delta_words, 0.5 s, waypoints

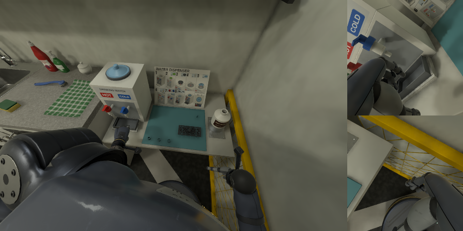R 222 643 122, -49 81 32, 85 53 -4, 96, tips 15 -12 123, 21 106 124, 4 106 125, -13 107 122, -28 104 102. L -303 680 345, -28 88 38, -8 37 -92, 49, tips 15 -2 124, 15 -88 125, 6 -43 74, -10 -40 66, -21 -39 59. Base. Head 28 54. Camera 764, 0 81 59, 100 0 0

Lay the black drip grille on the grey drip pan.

R away 1 L right 100 up 10 tipnear 2 ccw 17 tipright 13 close 30t500480500i500522500m500500500r500500500l500500500 B500500501 E500500
